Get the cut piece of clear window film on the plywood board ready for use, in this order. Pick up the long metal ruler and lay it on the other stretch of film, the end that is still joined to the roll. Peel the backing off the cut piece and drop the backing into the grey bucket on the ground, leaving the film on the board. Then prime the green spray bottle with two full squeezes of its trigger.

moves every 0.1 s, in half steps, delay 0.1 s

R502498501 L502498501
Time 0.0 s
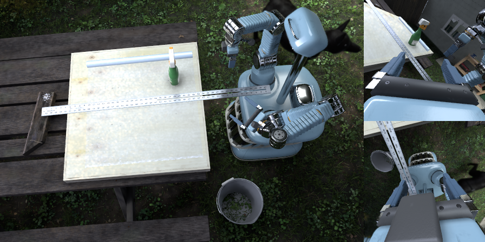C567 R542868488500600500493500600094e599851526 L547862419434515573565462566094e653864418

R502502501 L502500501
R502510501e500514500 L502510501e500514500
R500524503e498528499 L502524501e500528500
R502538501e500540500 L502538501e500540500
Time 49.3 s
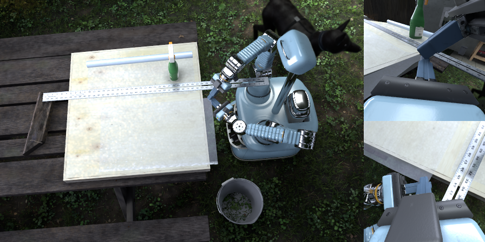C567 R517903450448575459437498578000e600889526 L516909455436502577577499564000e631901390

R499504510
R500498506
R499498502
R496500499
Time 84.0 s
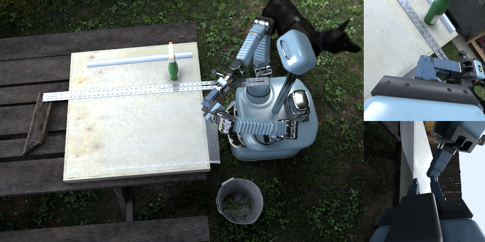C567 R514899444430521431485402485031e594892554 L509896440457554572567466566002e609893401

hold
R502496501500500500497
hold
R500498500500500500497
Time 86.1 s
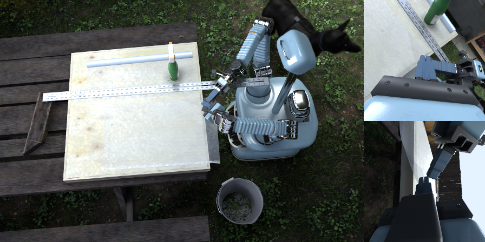C567 R514899444430522432485402485001e594892554 L509896440456554572567466566002e609893401

R499502502508504491500 L479494482491492508500
R499504502510506488500 L468494473484488513500
R500506503512508486500 L459494462479484519500
R500506503512508486500 L451492455477482520500
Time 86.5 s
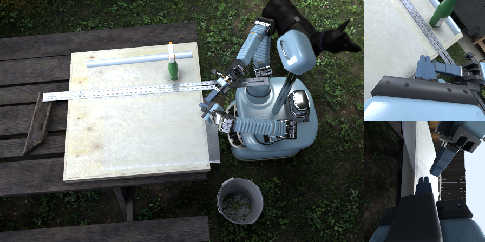C567 R513900444430530436478405480002e595891550 L504895436449557564565476573002e607893401

R500504503512508486500 L447490451477480520500
R499504502512508486500 L445490450479478519500
R502504501513508485500 L444490446484476515500
R502506501512508486500 L440490441491474511500
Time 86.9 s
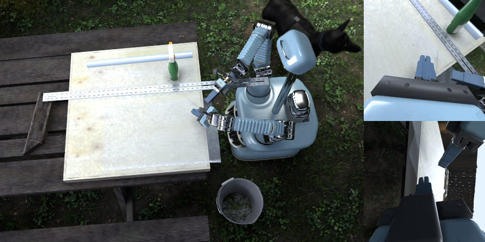C567 R513902445430542443467409473002e596890544 L492894426433558547556496583002e603894400

R500504503509506489500 L437490438496472507500
R500502503507504492500 L437490438499472504500
L437490438502472504500
L439490437502472504500
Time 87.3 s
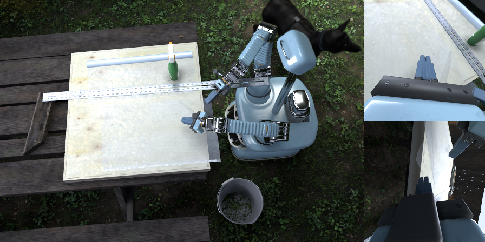C567 R513903445431551448460414469002e597889541 L480893413424556532539500592002e595895399

L442490442500472506500
L448490447499474504500
L462492462500482503500
L477494475500488503500
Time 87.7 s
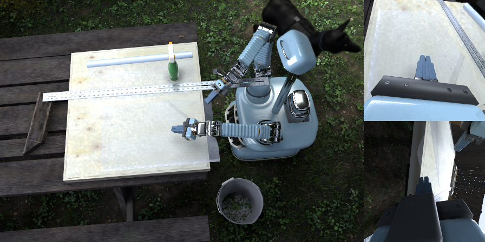C567 R513903445431551448460414469002e597889541 L468891401418554518522500598002e586897399

L489494488
hold
hold
hold
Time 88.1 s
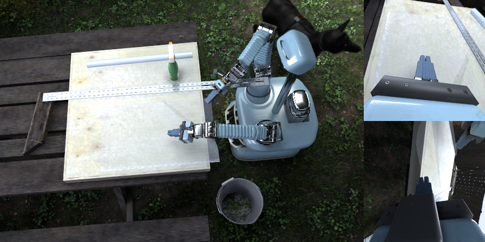C567 R513903445431551448460414469002e597889541 L466891398417553516519500598002e584898399

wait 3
R502498501 L502498501
Re504494495 Le501494498
Re504486498 Le507486498
Re502480501 Le510478498
Re499474504 Le513472498
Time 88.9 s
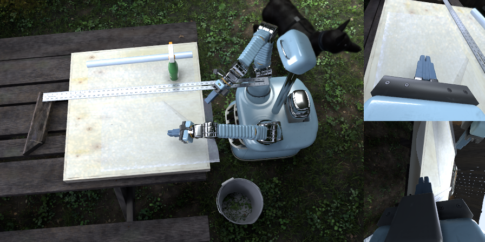C567 R513903445431551448460414469002e597888540 L466891398417553516519500598002e585897399

Re499470504 L502498501e514466496
R502500501e499466504 Le515462497
R502500501e499462504 Le515458497
Re499458504 Le515456497
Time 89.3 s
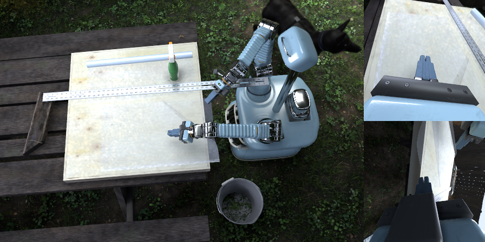C567 R513903445431551448460414469002e597883541 L465891398417553516519500598002e588890398

Re499456502 Le514454496
Re500456500 Le513454498
Re500456500 Le511454499
Re500456497 Le510454498
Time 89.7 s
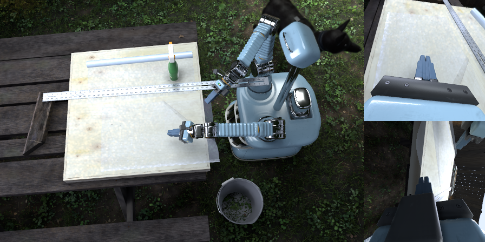C567 R513903445431551448460414469002e597872542 L465891399417553516519500598002e592878398

Re501454496 Le507454498
Re504454493 Le505456497
Re503454490 Le504456498
Re503458490 Le504460498
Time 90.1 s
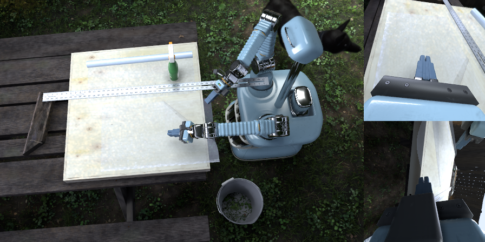C567 R513903445431550448460414469002e598862541 L465891398417553516519500598002e594869397

R503496503e503464490 Le501466498
Re503472490 Le501474498
Re502478491 Le500478500
R502496501 L503494500
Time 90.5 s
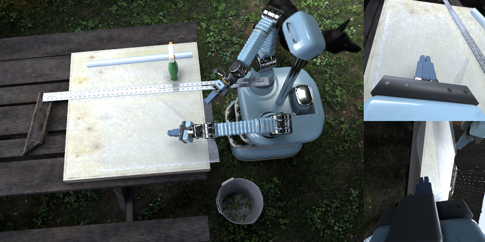C567 R513903445431551448460414469002e599856539 L465892399417553516519500598002e594863397

Re500488494 Le498490499
R502496501
hold
hold
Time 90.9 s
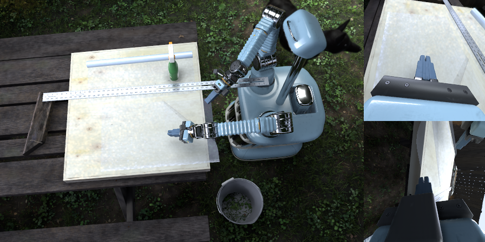C567 R513903445431551448460414469002e599854539 L466891398417553516519500598002e594861397

hold
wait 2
R506496502 L493494496497498500500
R510496503500502500500 L484494488496498502500
R515496505 L468494473490498505500
